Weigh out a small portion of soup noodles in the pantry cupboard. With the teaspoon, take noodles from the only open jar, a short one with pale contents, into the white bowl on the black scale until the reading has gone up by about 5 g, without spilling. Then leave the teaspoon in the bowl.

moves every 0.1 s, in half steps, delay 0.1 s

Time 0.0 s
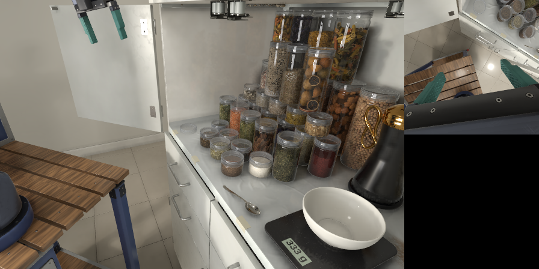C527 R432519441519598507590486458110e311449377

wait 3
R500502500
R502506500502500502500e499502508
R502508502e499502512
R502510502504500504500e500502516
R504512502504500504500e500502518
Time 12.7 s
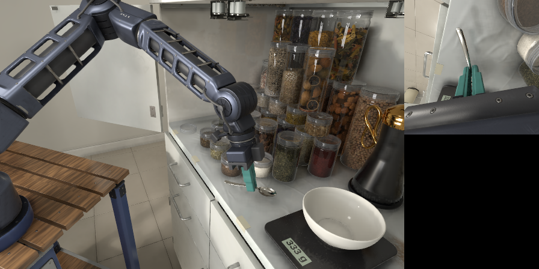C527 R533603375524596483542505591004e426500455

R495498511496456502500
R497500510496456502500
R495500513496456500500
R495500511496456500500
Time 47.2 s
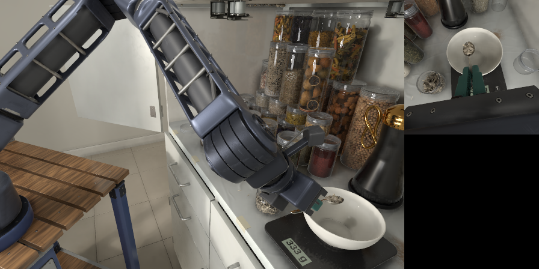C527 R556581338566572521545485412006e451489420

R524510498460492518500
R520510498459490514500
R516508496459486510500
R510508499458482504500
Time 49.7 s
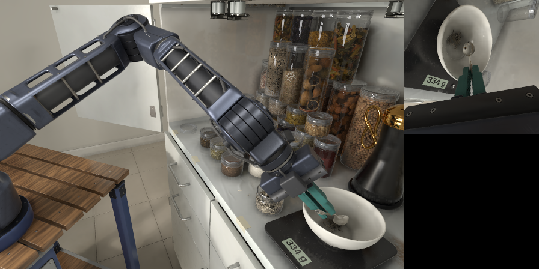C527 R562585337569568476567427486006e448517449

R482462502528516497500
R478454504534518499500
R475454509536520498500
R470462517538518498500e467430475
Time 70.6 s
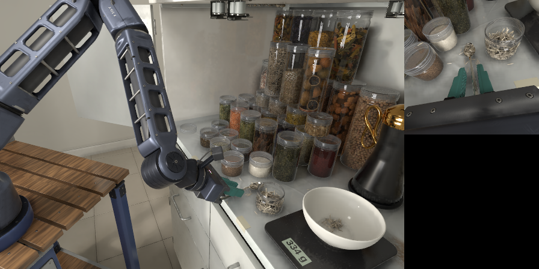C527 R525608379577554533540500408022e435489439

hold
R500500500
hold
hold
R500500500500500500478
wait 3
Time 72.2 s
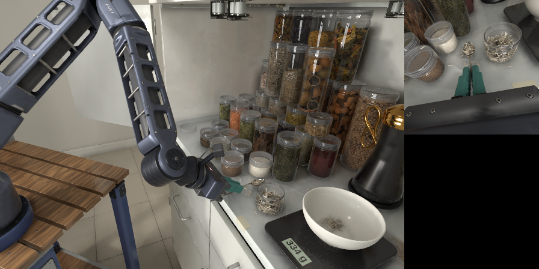C527 R526604379578554534540500408006e433486437

R514416476503498494500
R521420466
R531432449
R541450433500500500500
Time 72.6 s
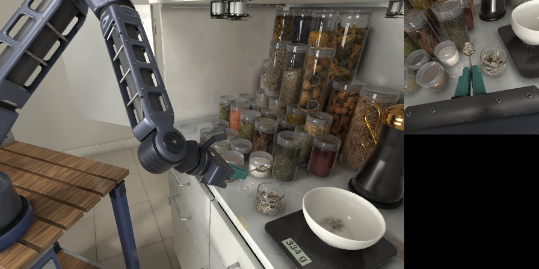C527 R529588374579550535541500409006e427476429

R550466423498500502500
R554478416496500504500
R554484414497500506500
R556486414497502506500
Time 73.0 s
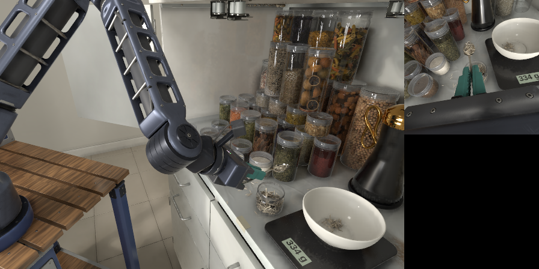C527 R537582361578552535541500409006e435476421

R556486414497502506500
R556488416497500506500
R554490422491500509500
R552496434479498514500
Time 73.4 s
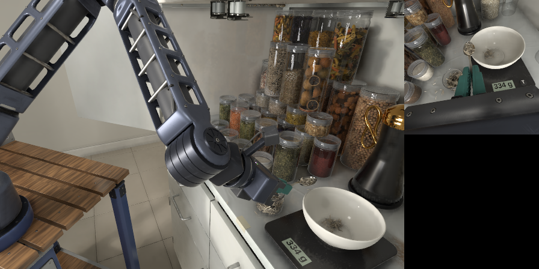C527 R547580346576556533541500409006e445480414

R544502453470496517500
R535508470464494520500
R528508483460494522500
R527510491460492522500
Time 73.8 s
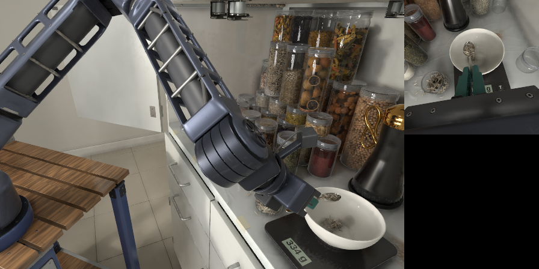C527 R554581338568569525544488411006e450486417

R525510493460492520500
R524510498460492518500
R520510498459490514500
R516508498459486508500
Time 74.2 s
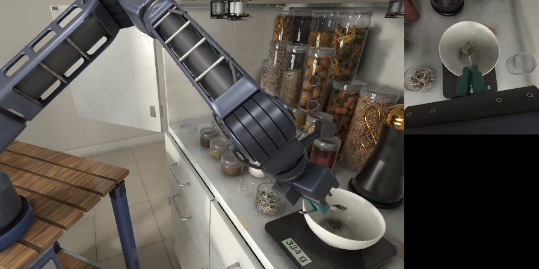C527 R558582337560580511549475417006e451492424

R510506499458482502500
R506504499460480498500
R504504500461478496500
R504504498461476494500
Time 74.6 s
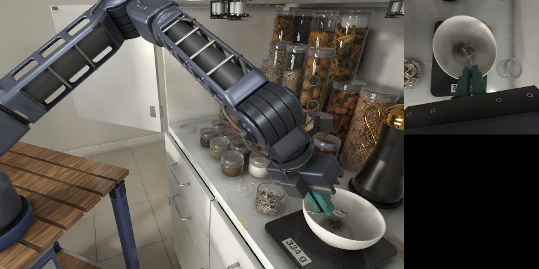C527 R560584337557582495559455433006e451501434

R504502500461476494500
R502504500461476494500
R502506500461476494500
R502504500461476494500
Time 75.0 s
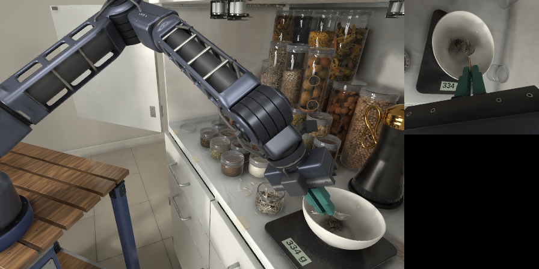C527 R561584337561578485565440454006e449506440

R504502500461476494500
R502502502463478494500
R502504502467480493500
R502504500475486494500
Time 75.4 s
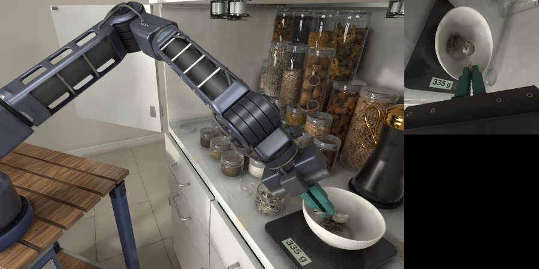C527 R561585337567571477568430478006e448513447

R500502500486490497500
hold
R500500500498498500500
R500500500
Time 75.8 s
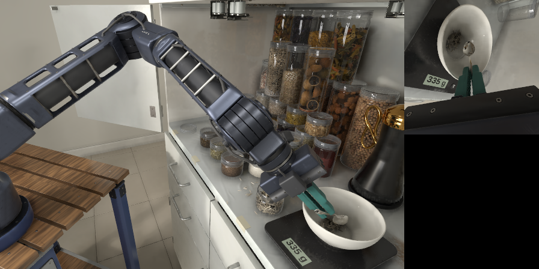C527 R561585337569568475567427489006e448516449

hold
hold
hold
hold
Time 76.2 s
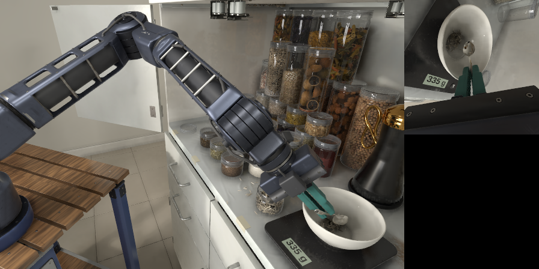C527 R561585337569568475567427489006e448516449

R498494500504502500500
R494486501510506499500
R488472499518510498500
R482460500526514497500
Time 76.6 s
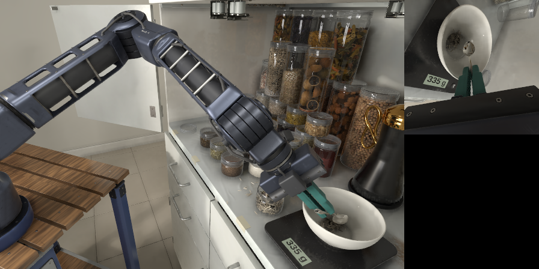C527 R561585337569568476567427486006e447515448

R476454504532518497500e475430472
R473454509536520498500e469428471
R470462519538520498500e465430475
R465472528540518498500e462432478
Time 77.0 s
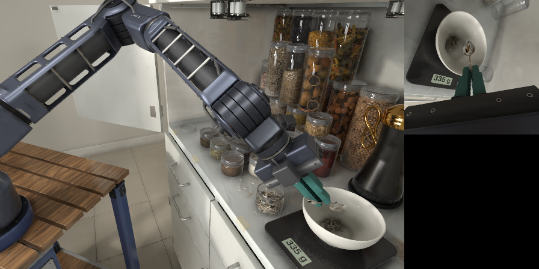C527 R557577338568571482563431465006e442501443

R458488542542514496500
R453500553542512496500
R452506563542510496500
R450510565542510496500
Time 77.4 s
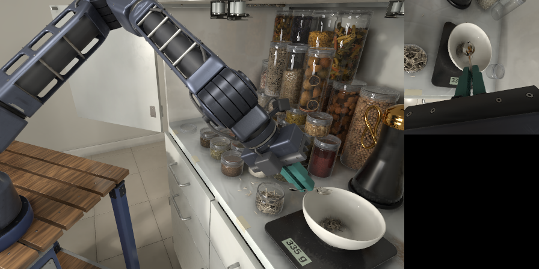C527 R551575344568573492558440445006e436492441

R449512568542510496500
R449512570542510494500
R449512570542510496500
R449512570542510496500e451460491
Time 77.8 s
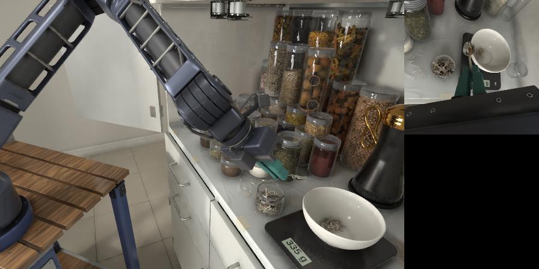C527 R542576355570571506553454429006e427483438

R449514570542510496500e453462491
R449516572542510496500
R451524569542510496500
R455536567542510496500
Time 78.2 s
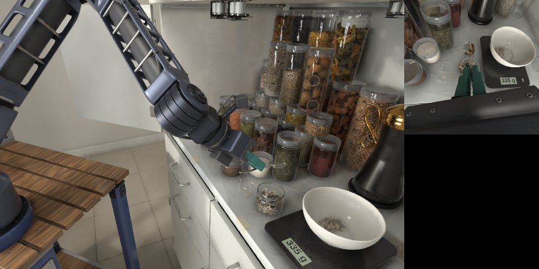C527 R533579367573566519547472416006e418476437

R461562556538508496500
R470586543532506495500
R482604524526504495500
R493606509520502498500
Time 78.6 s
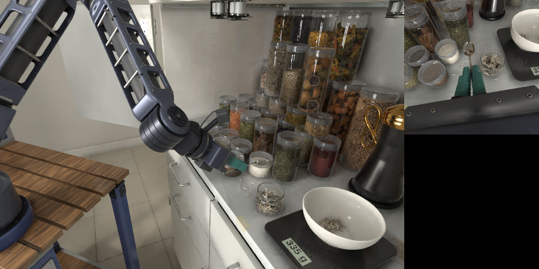C527 R526588378576558529542491409006e419476436

R498592500512500499500
R500572498508500499500
R498546500
R500526500
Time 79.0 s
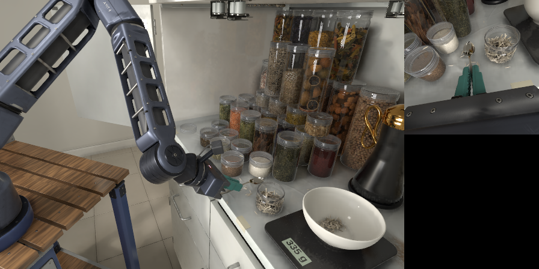C527 R525605379577554534541499409006e433488439

hold
R500502500500500500516
hold
hold
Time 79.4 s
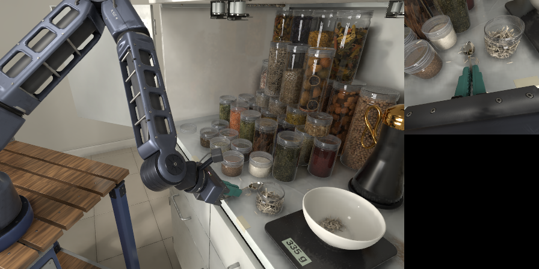C527 R525608379577554534541500409006e436491439

hold
hold
hold
hold
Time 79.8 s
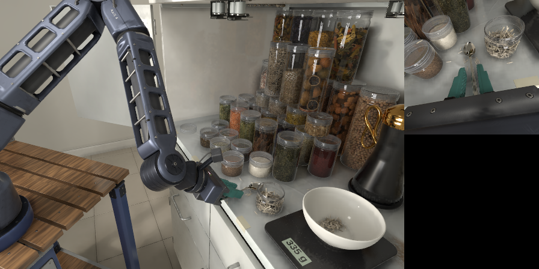C527 R525608379577554534541500409022e436491439

hold
R500494500500500500508
R500486498500500500532
R502472496
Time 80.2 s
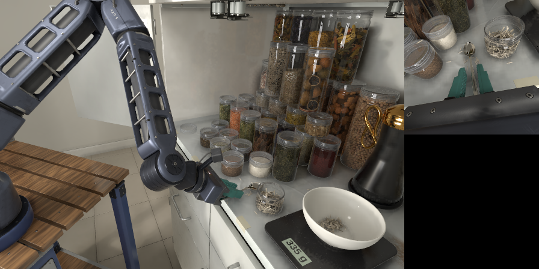C527 R525607379577554534541500409022e435490439

R505460487500498500540
R516452458502492498537
R529454429502488496525
R543464413503486494500
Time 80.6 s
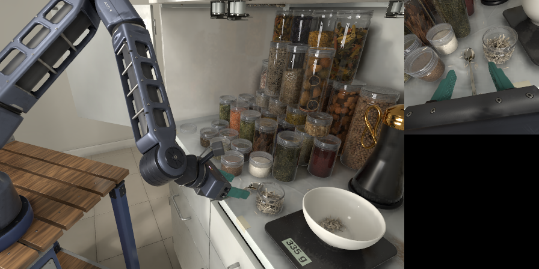C527 R526602377577554535542500409069e434486436

R548478423503486494500
R550498455
R547514489502494498500
R544526516
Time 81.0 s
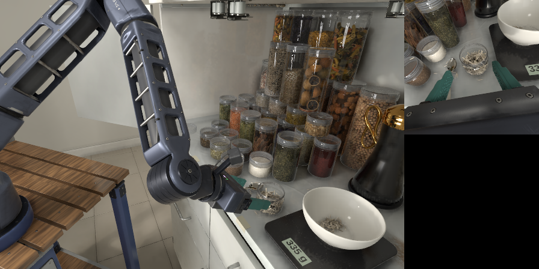C527 R534597363575551542549500413079e446488425

R542530522
R541530524
R538530522
R532522519
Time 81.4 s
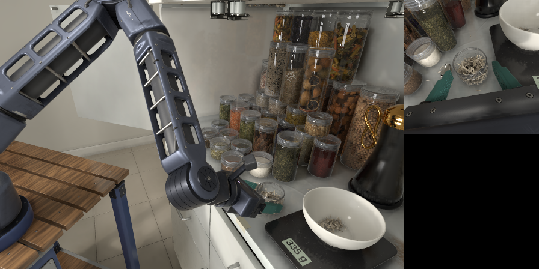C527 R542603367575550543550500413079e451494426

R522516514
R513508507
hold
hold
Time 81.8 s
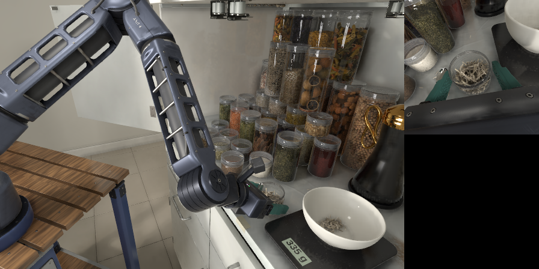C527 R546606369575550543550500413079e452497427

hold
R498500500500500500483
hold
hold
hold
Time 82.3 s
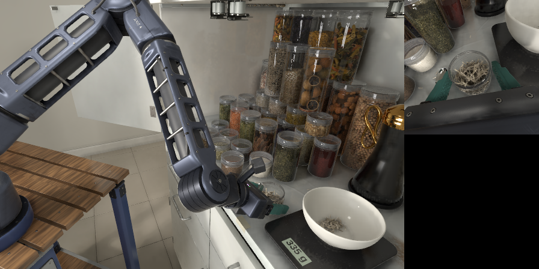C527 R546606369575550543550500413068e452497427

hold
hold
R500498500500500500492
R500492500
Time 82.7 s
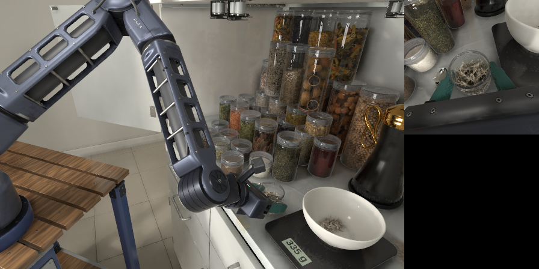C527 R546606369575550543550500413067e452497427

R500486500498498500500
R498484500488492499504
R496488500478484498500
R496492500472476497500
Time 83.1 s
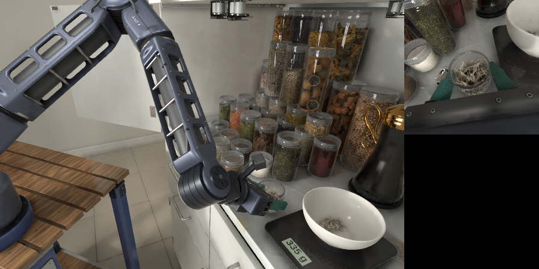C527 R546603369573553543553495416067e451496429

R494496503468472497500
R494496503466470497500
R494498505466472497500
R496498504466472499500
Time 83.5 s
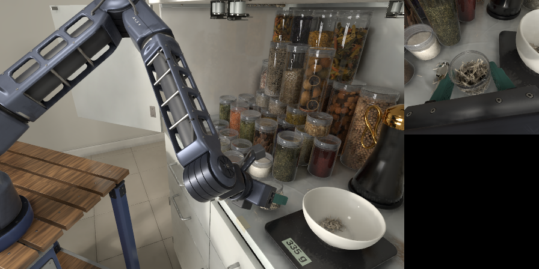C527 R545603370567560544566478428067e450499433

R497496506466472499500
R497496506466472497500
R495496507466472497500
R497496508466470497500
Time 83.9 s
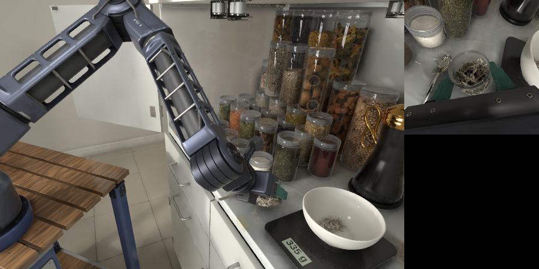C527 R544602371560568541577464447067e448502438

R497496510466470497500
R497496508466472497500
R495496511464472498500
R497494508464474500500
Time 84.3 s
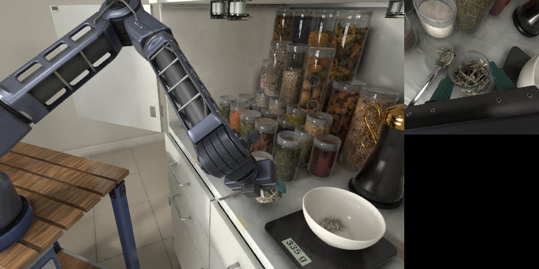C527 R543602372555575536583454469067e445506445

R499496510462476500500e477538549
R501498506460480502500
R502500504458484502500
R504502500458486504500
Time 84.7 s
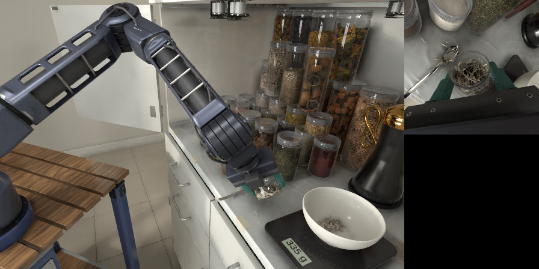C527 R543601374550582526586450490067e442511451

R504502502456486504500
R504502502456488504500
R502504504456488502500e465544548
R502504504458488502500e464524538
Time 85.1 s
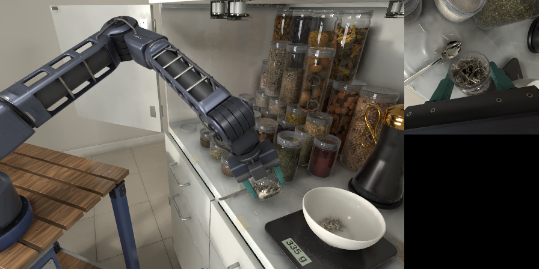C527 R544602374547588508587452509067e437520460

R504504504458490502500e463524536
R502502504464492500500e465524534
R502504504472496497500e469518529
R498504502481498494500e476502517
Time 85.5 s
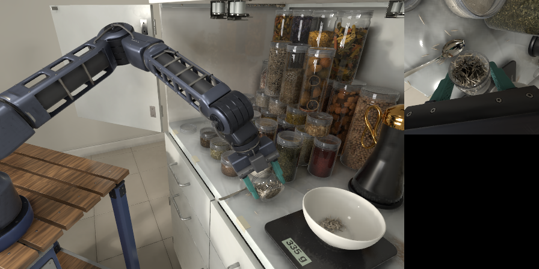C527 R544603374547588489586457526067e430525468

R500504500487500495500e482488506
hold
R500500500
hold
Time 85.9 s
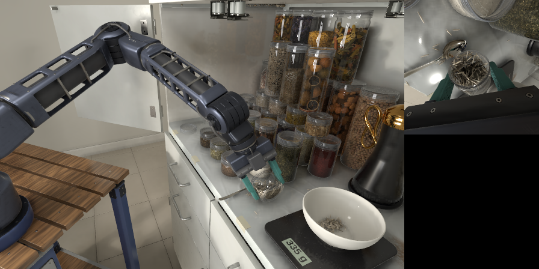C527 R544603374549586484586457529067e428524468

hold
hold
R500500500
hold
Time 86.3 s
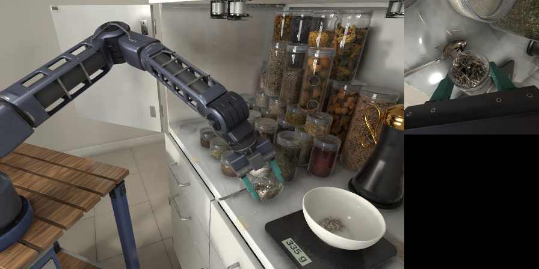C527 R544603375549586484586457529067e428524468

hold
R500500500498500498500
hold
hold
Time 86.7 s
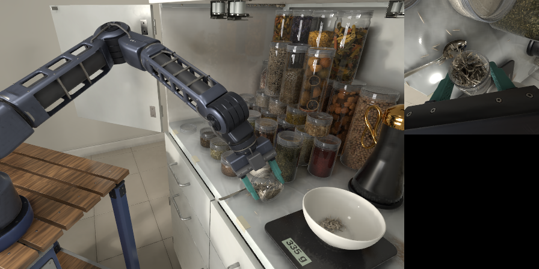C527 R544603375549586484585457529067e428524469

R500498500498500500500
R500498500496500498500
hold
hold
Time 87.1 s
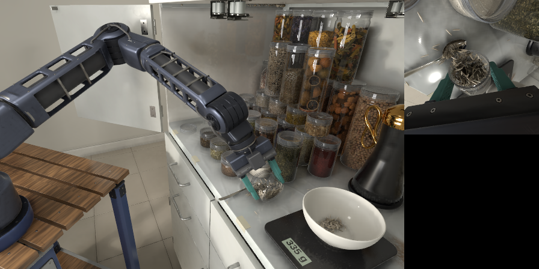C527 R544603375550585482585457530067e427525470

R500500502498500500500
R500500502498500500500
Re494492499
R498498500498500498500e493478493
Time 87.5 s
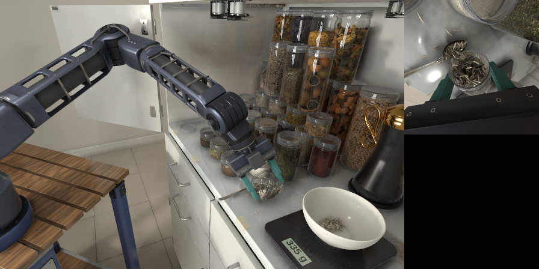C527 R544603375550585481585457530067e426526470

Re493466489
Re495466488
R500498500
R500498500498500500500
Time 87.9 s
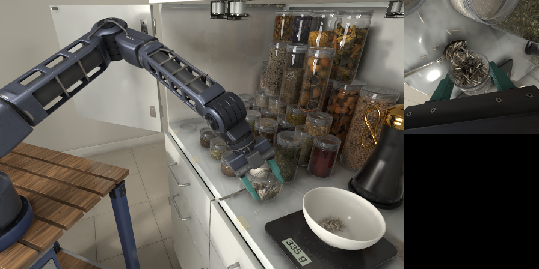C527 R544603375550584480585456531067e426521468

hold
hold
hold
hold
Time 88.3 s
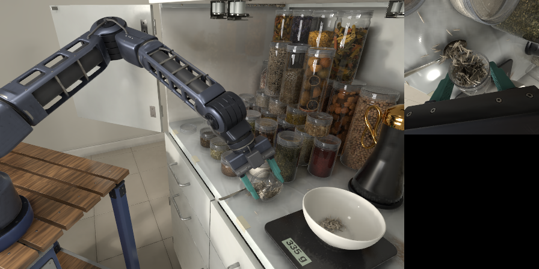C527 R544603375550584480585457531067e425520468

hold
hold
hold
hold
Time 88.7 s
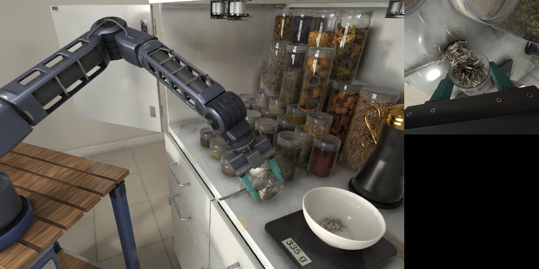C527 R544603375550584480585457531067e425520468

hold
hold
hold
hold
